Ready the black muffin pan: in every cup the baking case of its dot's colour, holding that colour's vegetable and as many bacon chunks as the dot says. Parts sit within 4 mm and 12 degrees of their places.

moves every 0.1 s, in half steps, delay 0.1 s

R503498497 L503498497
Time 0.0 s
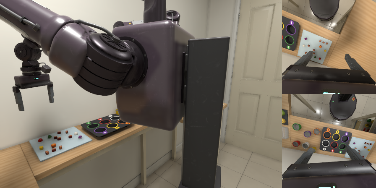C513 R466533483500600500454500411110e541452479 L389549401500600500454500411110e417464332

B501496496
B503486487
R501500501 L501500501 B506474475
B508462464
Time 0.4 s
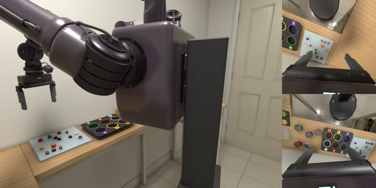C513 R469533486500600500452501413110e544452481 L390549406500600501452501412110e417464337

B510454456
B510450452
B510450452
B509454457
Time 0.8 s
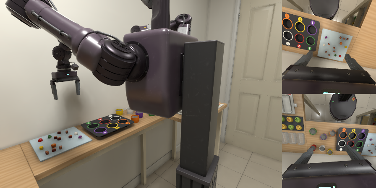C513 R492534515500600499440499420110e563453496 L403550447500600499440500420110e419464369

L500496486 B508463464
B505475474
B503487487
hold
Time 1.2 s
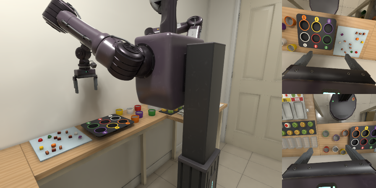C513 R512534531500600499432499426110e582452506 L417549472500600499433499426110e425464396

hold
hold
hold
hold
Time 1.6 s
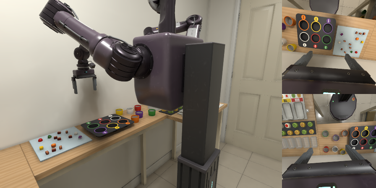C513 R510533530500600500433500426110e583452507 L415550470500600500433500426110e425464397

hold
hold
hold
hold
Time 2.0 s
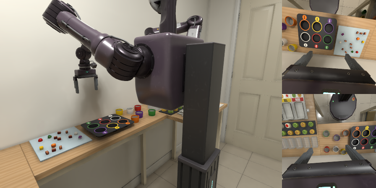C513 R512534531500600500432500426110e583452507 L416549472500600500433500426110e425464398

hold
R501498499
R506500503501502501500
R512500508500506503500
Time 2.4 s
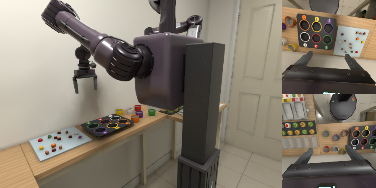C513 R512533531500600500432500427110e584453507 L416549471500600500433500426110e425464398

R517498514500510503500
R523500519500514506500e520508497
R529502522502518507500e530512495
R533504523503520508500e535518498
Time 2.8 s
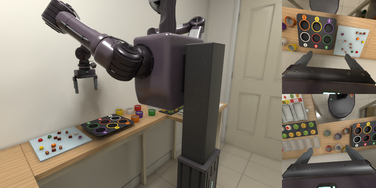C513 R515534535496600500426497433110e587454507 L416550471500600500433500426110e425464398

R536508526502522510500e538522501
R540516527497526511500e541530500
R540522525496526513500e542536499
R539528520496526513500e544544500
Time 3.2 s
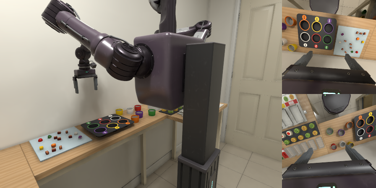C513 R524537541488599501416490447110e597460506 L416549471500600500433500426110e425464398

R533536515495526511500e543550505
R526544508492526512500
R517552500490524513500
R505558491488522513500e529572513
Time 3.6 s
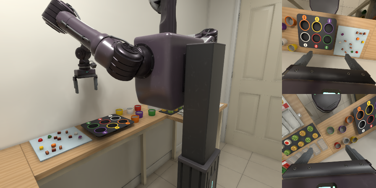C513 R530547545477597498408478467110e610475506 L416549471500600500433500426110e425464398

R491564483486518512500e516576521
R478566474483512512500e506582525
R464564463482504510500e498588531
R449562452482498510500e482588536
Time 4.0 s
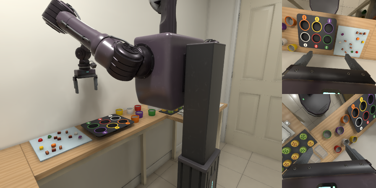C513 R527560541469594489408467479110e613488509 L416549471500600500433500426110e425464398

R438560443483494509500e468582539
R429552438486490506500e457576542
R428546434490486502500e443566542 Le502500504
R428540431493482499500e435552543
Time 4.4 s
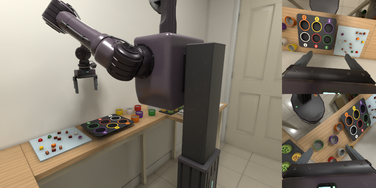C513 R510574527465590475411460478110e604508519 L416549471500600500433500426110e425464398

R429530432496478499500e427538541
R439528434500476494500e422526539
R446524438504476493500e420516534
R453520445508476491500e419504530
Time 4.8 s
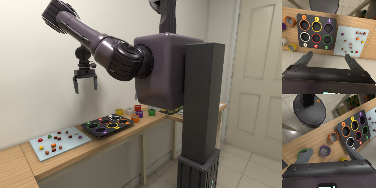C513 R498580515472591469415462464110e592513526 L416549471500600500433500426110e425464398

R464516454512476490500e420490526
R472514465515478490500e421480522
R480512472517480491500e430476516
R487510482520480491500e434474511
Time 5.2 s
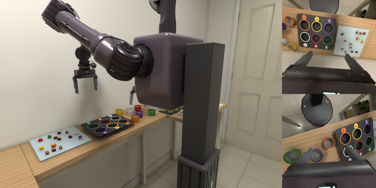C513 R489585506486596476421474445110e572510532 L416549471500600500433500426110e425464398

R491508492521482490500e438468507
R494506500520486491500e444466504 Le500504506
R496504504518488492500e452468501
R499502507517488491500e456472500 Le500504508
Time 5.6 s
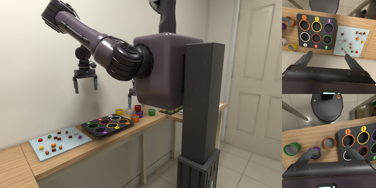C513 R488586506495599489427489433110e560503533 L416549471500600500433500426110e425463398

R500502508515490493500e465474499
R503500508513494495500 L503500497
R502496507511496497500e482484499
R502498504
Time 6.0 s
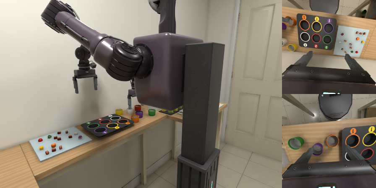C513 R488587508499600499430499428110e555499533 L416549471500600500433500426110e425464398

R501498501503498500500
hold
hold
hold
hold
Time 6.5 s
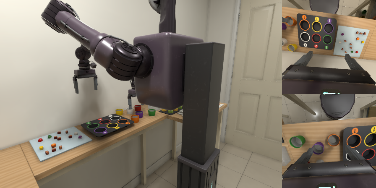C513 R488587509499600500431500428110e554498533 L416549471500600500433500426110e425464398

hold
R501496496
hold
R501498496
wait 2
R504514498497500500460e500494500
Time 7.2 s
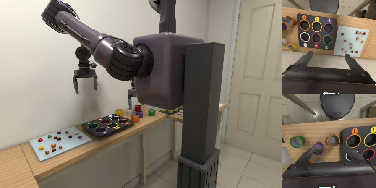C513 R488586508499600500431500428110e554498533 L416549471500600500433500426110e425464398

R507530498496502502460e503492500
R510538498494502506460e513506501
R510536498493502507500
R510526498496500504460
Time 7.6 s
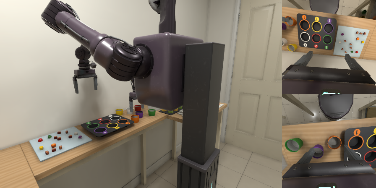C513 R489593508497600496430495428093e556498533 L416549471500600500433500426110e425464398

R504512498499500501460
R500502497500500500460
R500498497500500500461
hold
